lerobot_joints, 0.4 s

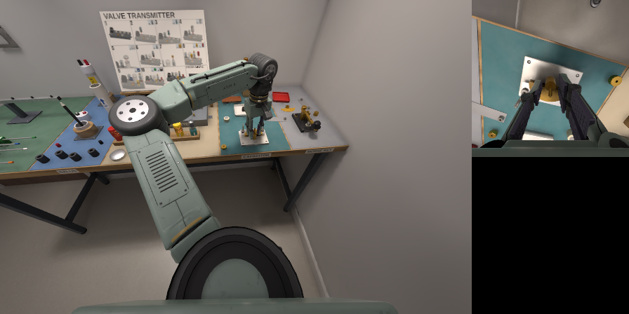R joints -41 104 84 97 -104 -94 -79, 735 -84 50, 0 0 -100, -36 93 0, 30. Torso joints 607. Base. Camera 233 -1 483, 64 -1 -76, -1 -100 0
{"j1.pos": -40.7, "j2.pos": 103.5, "j3.pos": 84.3, "j4.pos": 97.3, "j5.pos": -104.0, "j6.pos": -93.6, "j7.pos": -79.0, "grip.pos": 25, "t1.pos": 607.3, "forward.pos": 0.0, "left.pos": 0.0, "turn_left.pos": 0.0}

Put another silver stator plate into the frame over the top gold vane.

{"j1.pos": -40.3, "j2.pos": 105.3, "j3.pos": 81.7, "j4.pos": 95.4, "j5.pos": -105.9, "j6.pos": -96.4, "j7.pos": -78.4, "grip.pos": 25, "t1.pos": 607.3, "forward.pos": 0.0, "left.pos": 0.0, "turn_left.pos": 0.0}
